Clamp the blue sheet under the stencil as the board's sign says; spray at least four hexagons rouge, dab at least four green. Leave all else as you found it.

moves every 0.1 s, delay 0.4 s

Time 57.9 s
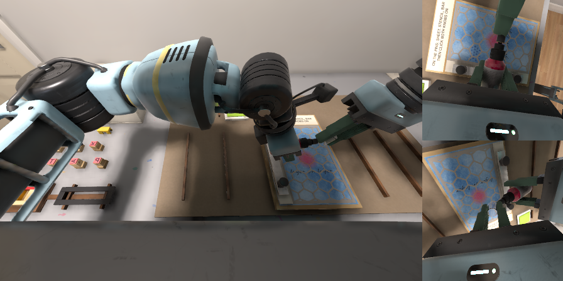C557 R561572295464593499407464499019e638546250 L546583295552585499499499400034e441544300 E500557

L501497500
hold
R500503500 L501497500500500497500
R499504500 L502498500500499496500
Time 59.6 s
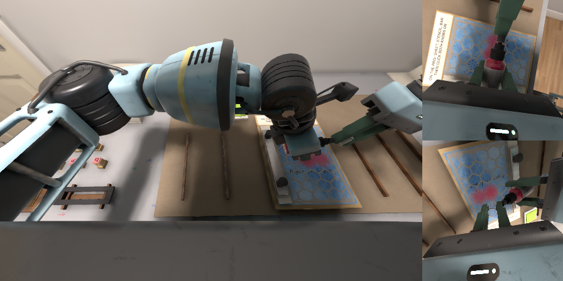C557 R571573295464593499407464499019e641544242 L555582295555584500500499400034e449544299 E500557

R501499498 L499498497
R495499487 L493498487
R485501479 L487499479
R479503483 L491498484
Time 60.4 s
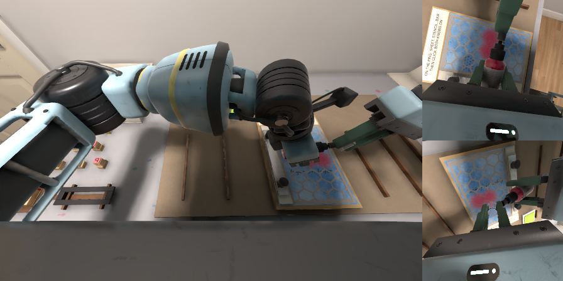C557 R568572290463593499407463499019e642543240 L551582289555583500500500400034e445544300 E500557

R487505499 L506498499
R494502500 L503498500
R500499499 L498499499
R486499499 L484499499
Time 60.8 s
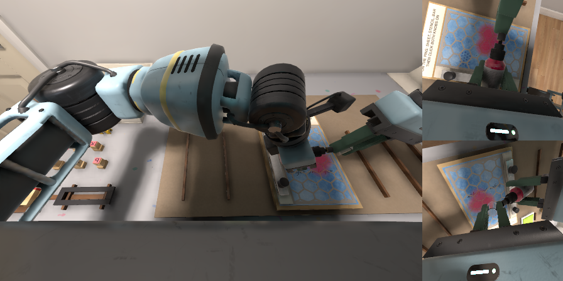C557 R568572289463593499407463499019e642543240 L551582289555583500500499400034e445544299 E500557

R469501499 L471499500
R466503500 L479498501e480498501
R476505500 L496497500e495494501
R493502498 L503498499e502498500
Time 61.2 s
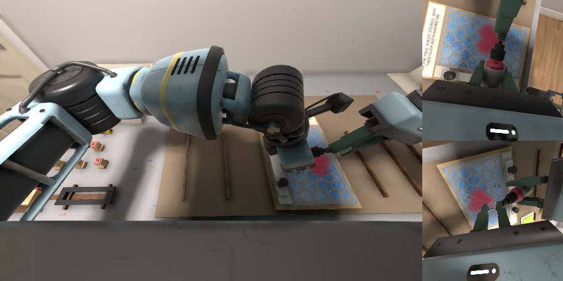C557 R567573289463593499407463499019e641544242 L549582289555583500500499400034e442545300 E500557

R503499498 L503498499
R495501499 L504497500
R487505500 L506498500
R493502500 L503498500
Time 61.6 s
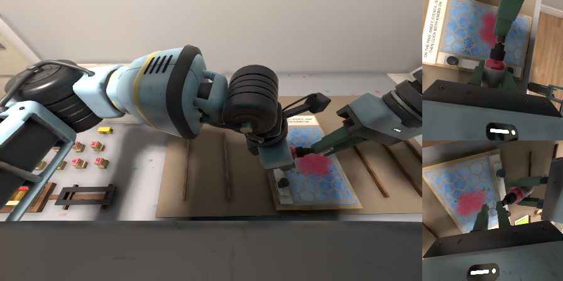C557 R558573289464593499407464499019e639546249 L542582289555584499500499400034e436544300 E500557

R504497500500499504500 L503498500500500497500
R505491503500499513500 L510498504501500490500
R504486508500500522500 L516497509500500482500
R502481511500501526500 L517497512500500478500
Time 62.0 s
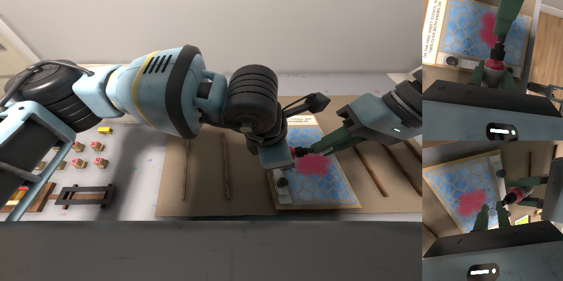C557 R557573289464593499407464499019e638546249 L542583289555584499500499400034e436545300 E500557

R501480512500501524500 L517497512500500479500
R503483510500501519500 L514497509500500483500
R503488507500500514500 L509497507500499488500
R501493504501500508500 L505498504
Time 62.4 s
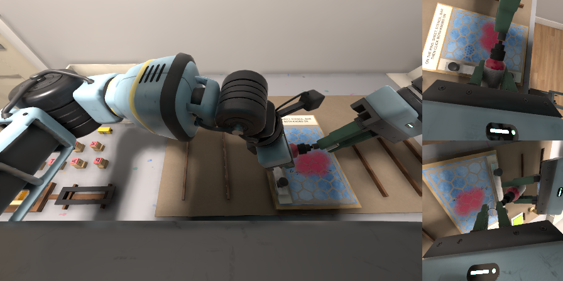C557 R560569291445583499417445499019e642544238 L546581291570572500500500400034e432553299 E500557

L501500501500500498500
L500500500
hold
hold
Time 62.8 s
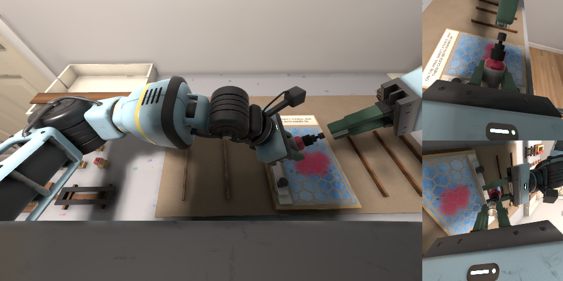C557 R560562295425566499434425499019e644543233 L551580295584555500501500400034e430562297 E500557

R498500500499500498500
R496501499499501497500
R492506499500500497500
R488510499
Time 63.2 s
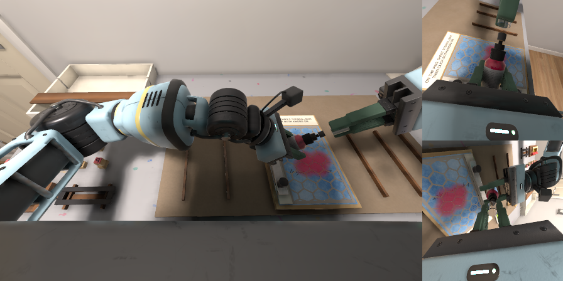C557 R560562295425566500434425499019e644543233 L551580295584554500500500400034e430562297 E500557

R485513500500500500500
R485514500
R486514499
R487512499e499503505
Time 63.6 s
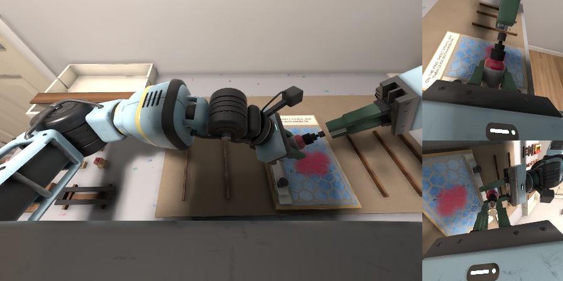C557 R558564295427568500432427500019e643545236 L551580295584554500500500400034e430562297 E500557

R489510498
hold
hold
R500499498
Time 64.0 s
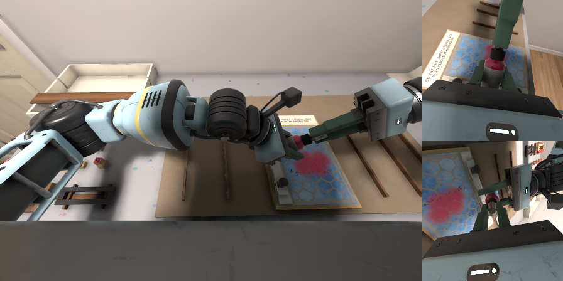C557 R553568295427568500432427500019e642546238 L550581295584555500501499400034e428562296 E500557

R507493499
R506494499
R503498500
R501499500
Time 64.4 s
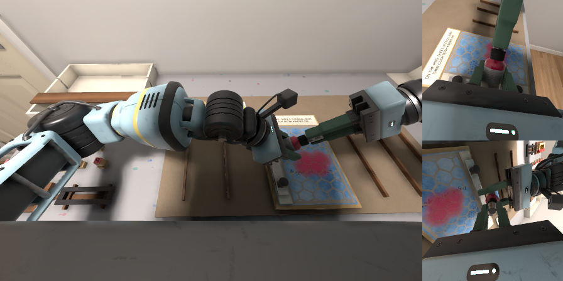C557 R552569295427568500432427500019e642546238 L550581295584555500500500400034e428562297 E500557

hold
L499500500500500500524
hold
hold
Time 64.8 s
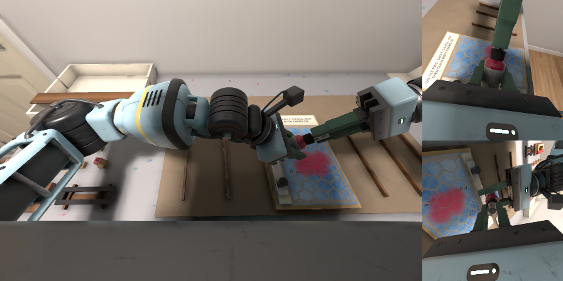C557 R554567295427568500432427500019e643545237 L552580295584554500500500400034e430562297 E500557

hold
L498499500
L488494500e488492501
R499499501 L474488501501500502506
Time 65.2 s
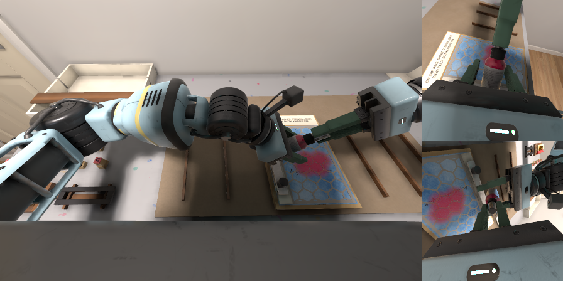C557 R554567295427568500432427500019e643545237 L551580295584554500500500400058e430562297 E500557

R492496508499501497500 L459485502502501509500
R483492517498502493500 L449485502503503515515
R475488526497503490500 L444487503504505517500
R470486532497505488500 L442489503504505518510
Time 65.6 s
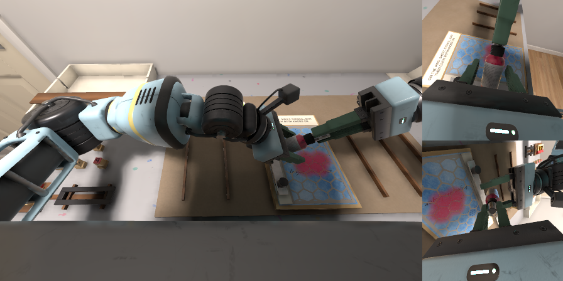C557 R554567295427568500432427500019e642545237 L546577295583555501500500400060e424558297 E500557

R467486535497505487500e462494564 L441491503504505518500e467468491
R466487535497505487500e456486560 L441492503503505518510
R465488536497505487500e454482553 L440492503503505519500
R466490536498506487500 L440493504503506519511
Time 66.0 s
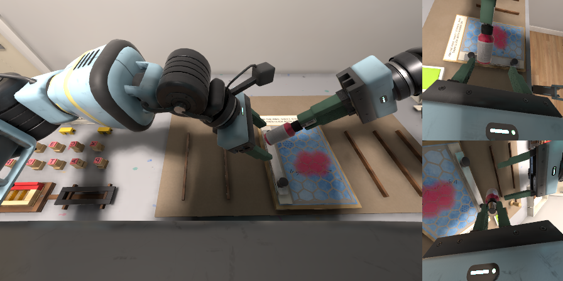C557 R545562305437578500422437506019e633549259 L523571296568573500494505400085e410545296 E500557

R466492536498506487500 L440494504502506518500
R466494536498506487500 L439495504502506518504
R465498537499505487500 L439495504501506519500
R465501537499505487500 L439495505501506519500
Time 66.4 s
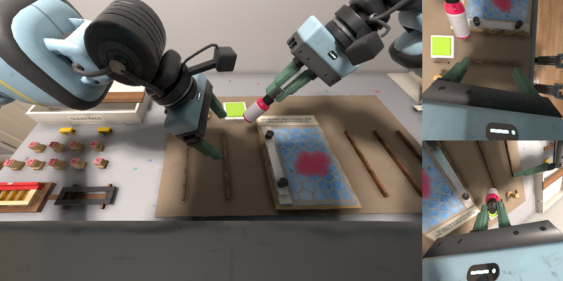C557 R530557321454589500412455515019e613541282 L497568297547588500485508401106e397534290 E500557

R466507536499506487500 L440496505501505518500e478487481
R468514535499506487500 L442497505500505517500e480489482
R471524532500506487500 L453497503500505514500e486492486
R476531528501506487500 L467497503500504511500e492496492
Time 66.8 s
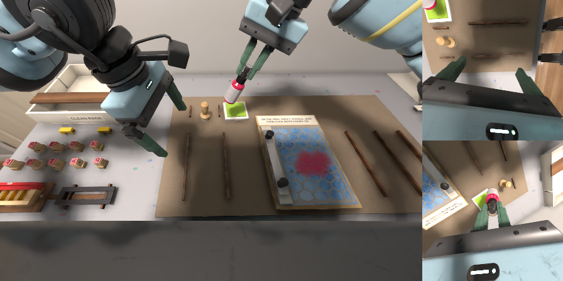C557 R515556337473596500406474523019e588532296 L472566299522597499475505403110e386529283 E500557

R485536519500504489500 L482499502
R493533511500503493500
R498528505
R499520502500500499500
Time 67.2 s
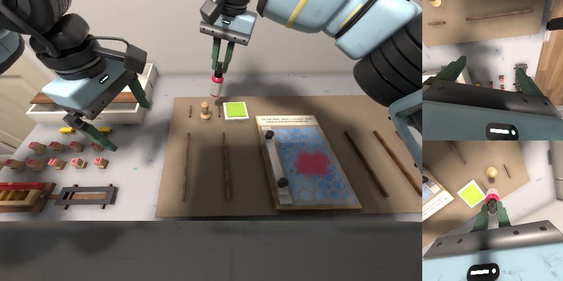C557 R503565350493600501406493532019e562529300 L452565300502600499468500405110e380526277 E500557

R500511500
R500503500500500500500
R500501500
hold
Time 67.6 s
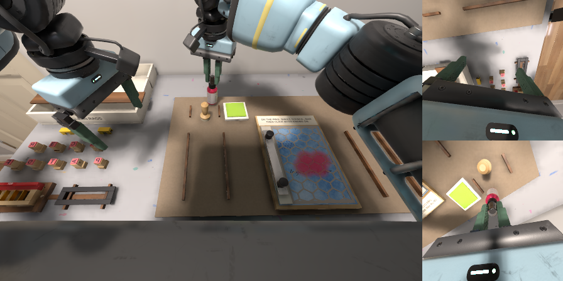C557 R500576353500600501406500535019e554533300 L450565301501600499467499406110e379526277 E500557

R500501500500500500515
hold
hold
hold
R500498500
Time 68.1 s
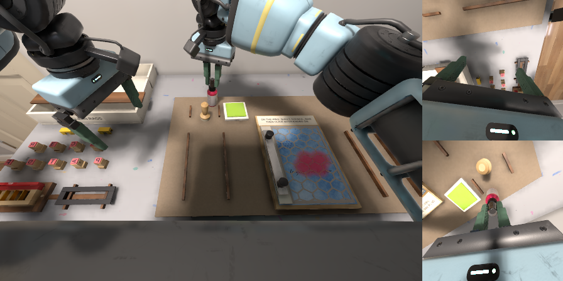C557 R501577354500600501406500535019e555533300 L450565301501600499467499405110e379526277 E500557

R499486499
R498474495500499500500
R492472483500496500503
R486481471500494500506
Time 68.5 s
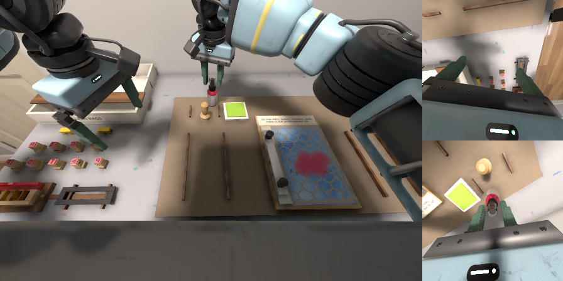C557 R501577353500600501406500535034e555533300 L450565301501600499467499405110e379526277 E500557

R484504466499494500500
R486525468499494500500
R490532477499496500500
R494525487
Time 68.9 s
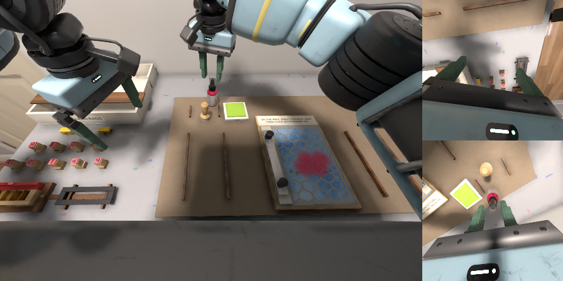C557 R498568348500600501405500531040e556529299 L450565301501600499467499405110e379526277 E500557

R497514494
R499505498
hold
hold
